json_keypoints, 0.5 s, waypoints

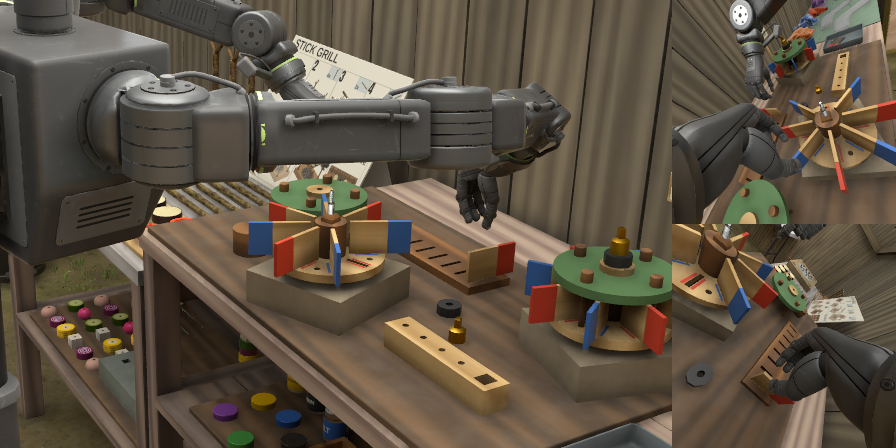R 637 -169 136, 9 -1 -100, 12 99 0, 19, tips 13 24 104, 18 55 106, 4 55 106, -11 55 102, -23 57 92. L 500 43 199, -15 -10 -98, -55 84 0, 17, tips 13 -19 105, 13 -60 105, 6 -37 62, -8 -34 55, -17 -33 50. Base. Camera -557 -1137 705, 64 68 -36, 74 -68 3
{"right": {"points": [626.2, -167.6, 255.8, 634.7, -188.2, 136.3, 639.2, -149.8, 136.2], "thumb": [13.0, 23.7, 104.4], "index": [17.8, 55.1, 105.6], "middle": [3.5, 54.9, 105.6], "ring": [-10.5, 55.5, 102.0], "little": [-23.1, 57.3, 92.1]}, "left": {"points": [517.6, 54.7, 317.2, 490.0, 58.6, 199.0, 510.2, 27.8, 199.0], "thumb": [12.7, -18.8, 104.5], "index": [12.9, -59.8, 105.5], "middle": [5.7, -36.7, 62.4], "ring": [-7.9, -34.3, 55.0], "little": [-17.5, -33.2, 50.2]}, "base": [0.0, 0.0, 0.000]}

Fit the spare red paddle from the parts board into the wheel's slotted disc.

{"right": {"points": [654.4, -143.6, 231.4, 668.8, -164.8, 112.5, 672.6, -125.9, 112.5], "index": [17.7, 54.4, 105.6], "ring": [-11.0, 56.2, 102.5], "little": [-23.1, 57.5, 92.1]}, "left": {"points": [517.3, 55.1, 317.3, 489.6, 59.0, 199.2, 509.8, 28.2, 199.2], "thumb": [12.5, -19.2, 104.3], "index": [12.8, -59.4, 105.5], "middle": [5.7, -36.8, 62.0], "ring": [-8.0, -34.1, 54.9], "little": [-17.3, -33.2, 50.3]}}
